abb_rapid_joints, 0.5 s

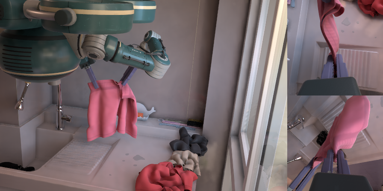R joints 49 56 -34 94 98 -100 73, 327 -215 339, -8 49 -87, -68 -66 -31, 7. L joints 86 11 -93 101 80 -63 12, 306 -96 312, 9 -41 -91, -98 -19 -1, 5. Torso joints 781. Camera -1011 -579 734, 93 19 -31, 22 -97 6
T_ROB_R: MoveAbsJ [48.9,56.3,-34.5,94.4,98.5,-100.3,73.0], vmax, fine, tool0;
T_ROB_R: g_MoveTo 6.8;
T_ROB_L: MoveAbsJ [85.9,10.9,-92.7,100.6,79.6,-62.9,12.1], vmax, fine, tool0;
T_ROB_L: g_MoveTo 4.7;
Set_torso [781.4];

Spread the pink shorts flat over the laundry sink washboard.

T_ROB_R: MoveAbsJ [45.2,53.7,-34.7,100.0,96.5,-94.7,67.3], vmax, fine, tool0;
T_ROB_R: g_MoveTo 0.0;
T_ROB_L: MoveAbsJ [96.6,-1.0,-92.6,83.9,95.1,-84.6,1.5], vmax, fine, tool0;
T_ROB_L: g_MoveTo 0.0;
Set_torso [779.6];
